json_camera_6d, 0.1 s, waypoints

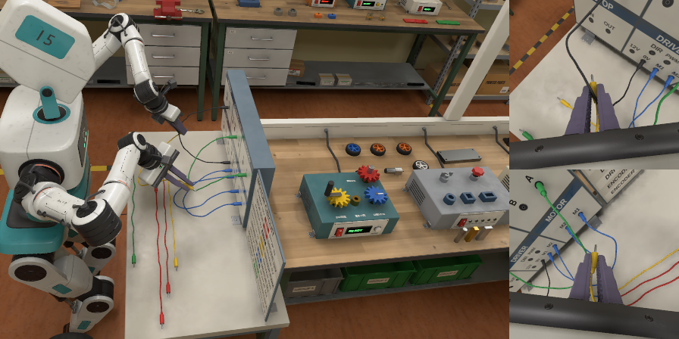R -218 50 1382, 47 46 76, -51 84 -19, 10. L -271 -146 1592, 28 40 87, 81 38 -44, 11. Base. Camera 1204, 13 -72 -68
{"right": {"position": [-0.218, 0.050, 1.382], "rotation": [0.720, 0.300, -0.626, -0.513, 0.837, -0.189], "gripper": 0.010}, "left": {"position": [-0.271, -0.146, 1.592], "rotation": [0.507, -0.835, 0.216, 0.814, 0.380, -0.440], "gripper": 0.011}, "base": [0.000, 0.000, 0.000]}

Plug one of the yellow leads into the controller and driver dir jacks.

{"right": {"position": [-0.188, -0.017, 1.395], "rotation": [0.814, 0.259, -0.520, -0.333, 0.942, -0.051], "gripper": 0.000}, "left": {"position": [-0.213, -0.158, 1.552], "rotation": [0.681, -0.722, 0.123, 0.606, 0.461, -0.648], "gripper": 0.000}, "base": [0.000, 0.000, 0.000]}
